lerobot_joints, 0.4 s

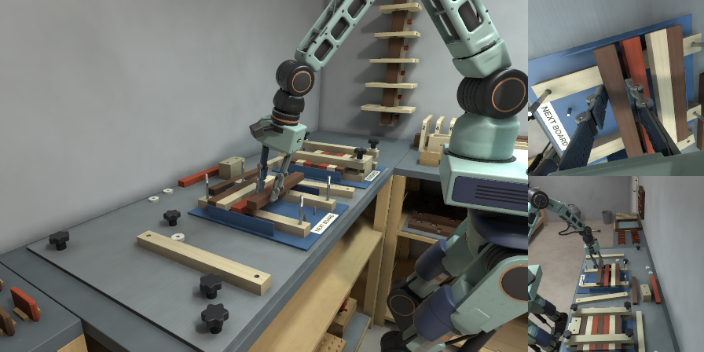R joints -26 31 3 112 -21 28 -35, 496 209 102, 24 -3 -97, 96 -13 24, 31. Torso joints 365. Base. Camera 183 919 401, 39 -86 -32, -91 -41 0
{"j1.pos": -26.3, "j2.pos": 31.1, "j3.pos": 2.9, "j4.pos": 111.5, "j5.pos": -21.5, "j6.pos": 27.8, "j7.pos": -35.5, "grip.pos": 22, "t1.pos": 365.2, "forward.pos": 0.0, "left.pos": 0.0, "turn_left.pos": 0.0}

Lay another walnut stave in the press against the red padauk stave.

{"j1.pos": -26.4, "j2.pos": 31.7, "j3.pos": 2.7, "j4.pos": 111.6, "j5.pos": -21.7, "j6.pos": 27.1, "j7.pos": -35.2, "grip.pos": 0, "t1.pos": 365.2, "forward.pos": 0.1, "left.pos": 0.0, "turn_left.pos": 0.0}
